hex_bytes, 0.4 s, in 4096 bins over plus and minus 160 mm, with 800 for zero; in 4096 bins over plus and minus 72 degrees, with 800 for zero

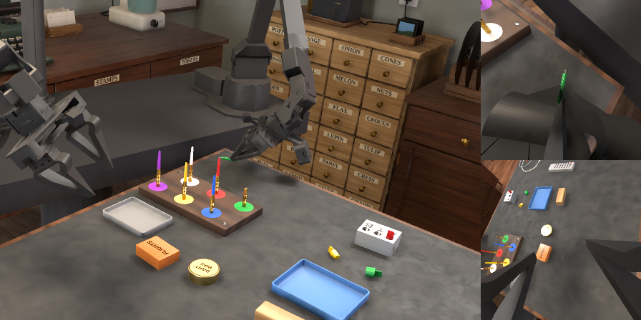R -163 396 747, 64 77 1, -17 15 -97, 66. L 47 567 1222, -63 78 6, 17 5 98, 4. Camera 597, 4 42 90, 100 -10 0

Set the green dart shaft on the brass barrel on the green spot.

80080080080080080000087462B66898A72FB22FFF
